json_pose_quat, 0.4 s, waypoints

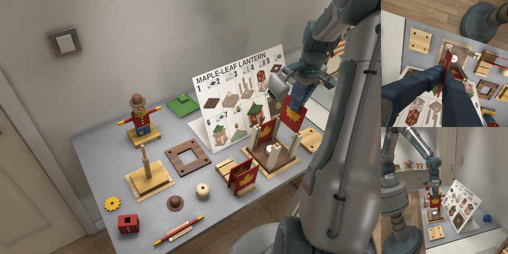R 366 -438 230, 0 0 -100, 12 99 0, 2. Base. Camera 39 240 852, 54 -41 -73, -61 -79 -1
{"arm": {"position": [0.366, -0.438, 0.230], "rotation": [0.002, -0.061, -0.998, 0.001], "gripper": 0.002}, "base": [0.000, 0.000, 0.000]}

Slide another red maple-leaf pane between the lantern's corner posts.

{"arm": {"position": [0.366, -0.438, 0.172], "rotation": [0.000, -0.061, -0.998, -0.003], "gripper": 0.000}}
